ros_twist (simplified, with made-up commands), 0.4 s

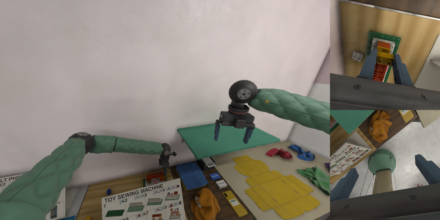R 610 -200 581, 0 0 -100, 0 -100 0, 110. L 790 127 118, 0 0 -100, -93 -36 0, 30. Base. Camera 158 14 874, 92 16 -36, 17 -99 0

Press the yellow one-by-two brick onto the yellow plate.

right_twist: {linear: {x: 0.000, y: 0.001, z: 0.000}, angular: {x: 0.00, y: 0.00, z: 0.00}}
right_gripper: {position: 0.110}
left_twist: {linear: {x: -0.001, y: 0.004, z: 0.000}, angular: {x: 0.00, y: 0.00, z: 0.00}}
left_gripper: {position: 0.018}
cmd_vel: {linear: {x: 0.000, y: 0.000}, angular: {z: 0.000}}
